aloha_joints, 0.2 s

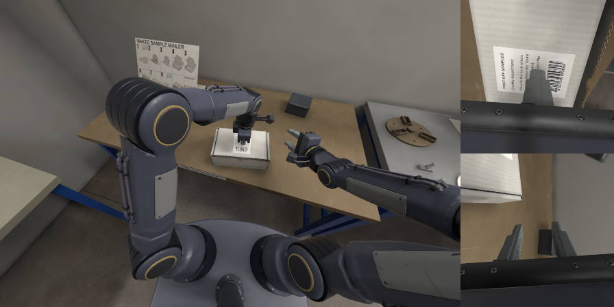R joints -18 -1 -21 139 -34 -23 -78, 456 -181 168, 87 32 -39, 41 0 91, 40. L joints -46 40 -20 87 -8 59 -57, 476 -7 99, 10 0 -99, -99 1 -10, 0. Torso joints 389. Base. Head 6 54. Camera 45 6 613, 58 6 -82, 10 -99 0
[-0.803, 0.703, -0.354, 1.521, -0.147, 1.034, -1.000, 0.00, -0.307, -0.024, -0.372, 2.430, -0.600, -0.396, -1.368, 0.37, 0.389, 0.000, 0.000, 0.000, 0.100, 0.951]

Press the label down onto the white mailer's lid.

[-0.878, 0.648, -0.387, 1.635, -0.142, 0.994, -0.963, 0.00, -0.307, -0.024, -0.372, 2.431, -0.600, -0.396, -1.369, 0.37, 0.390, 0.000, 0.000, 0.000, 0.100, 0.951]
